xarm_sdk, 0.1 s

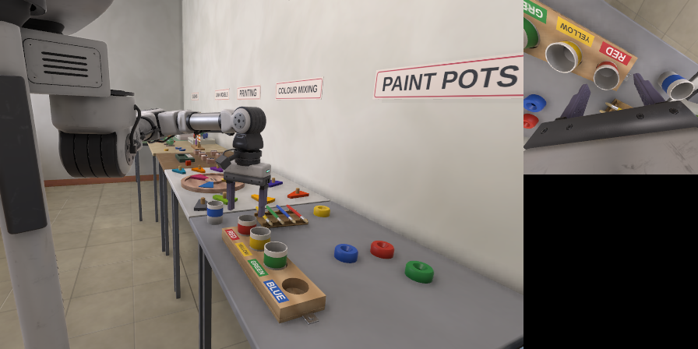R 552 -66 873, 0 0 -100, -36 93 0, 78. Base. Camera 97 -594 1130, 67 70 -23, 73 -68 5
arm.set_servo_cartesian([551.5, -65.9, 872.9, 180.0, 0.1, -158.9])
arm.set_gripper_position(606)
base.move(0.0, 0.0, 0.0)

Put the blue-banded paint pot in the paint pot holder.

arm.set_servo_cartesian([554.4, -20.5, 884.5, 179.9, 0.1, -158.8])
arm.set_gripper_position(617)
base.move(-0.1, 0.1, 0.0)
